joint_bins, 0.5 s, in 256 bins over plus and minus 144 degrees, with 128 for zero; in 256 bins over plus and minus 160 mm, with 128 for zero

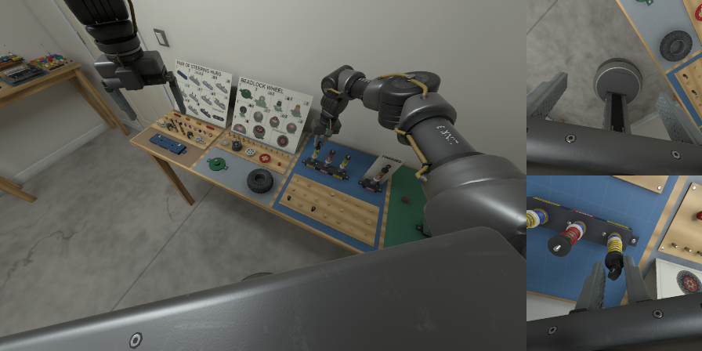R joints 87 27 -111 46 -72 13 120, 649 -385 148, 0 0 -100, 15 99 0, 24. L joints 130 16 -117 87 -78 38 157, 550 169 459, 0 0 -100, 0 -100 0, 110. Torso joints 903. Base. Camera 121 -14 723, 57 -11 -81, -20 -98 0

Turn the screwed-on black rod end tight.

132 127 115 133 137 136 83 55 128 128 128 128 128 128 128 255 128 128 128 128
